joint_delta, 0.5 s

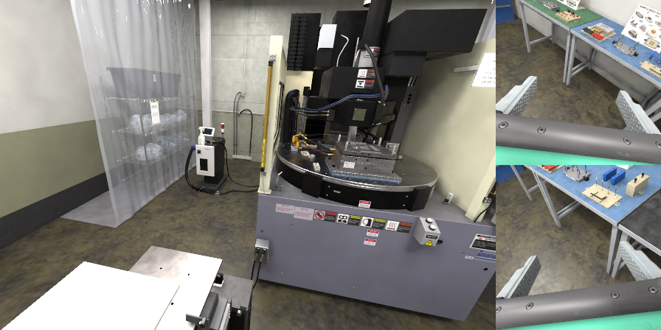R joints 8 57 0 133 -138 67 29, 561 -359 1189, 84 14 -53, 17 -99 0, 110. L joints 31 51 -14 132 -145 74 36, 604 308 1279, 91 -13 -39, -14 -99 0, 110. Torso joints 784. Base. Camera 596 895 1544, -76 55 -35, 57 82 5

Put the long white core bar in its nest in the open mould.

R501500500501500501501500 L499501501500501499500500 B545505529
